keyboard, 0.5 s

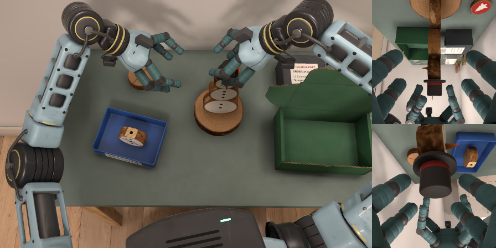R 88 709 413, -56 82 11, -20 -1 -98, 50, tips 19 -32 131, 19 34 131, -19 28 131, -19 -28 131. L -25 735 414, 73 68 -5, 6 1 100, 65, tips 19 41 131, 19 -41 131, -19 -41 131, -19 41 131. Base. Camera 975, 1 93 36, 100 -1 0

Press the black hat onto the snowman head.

R> d15 r28 s7 z17 thumb 0 -12 0 index 0 12 0 middle 0 12 0 ring 0 -12 0
